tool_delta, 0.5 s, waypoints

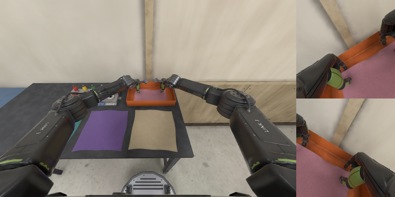R 106 516 600, -15 98 15, -1 -15 99, 17, tips 15 25 125, 16 69 126, 7 44 70, -10 40 65, -22 39 57. L -72 520 594, 15 98 14, -1 14 -99, 15, tips 15 -26 125, 16 -69 125, 7 -43 70, -10 -41 62, -22 -40 56. Base. Head 0 46. Camera 1394, 0 72 69, 100 0 0

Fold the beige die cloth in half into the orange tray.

R500504497500500500503t500498500i500502500m500500503r500500501l500500502 L501496497500500500505t500504500i499498500m499500504r500500503l500500503 B500500500
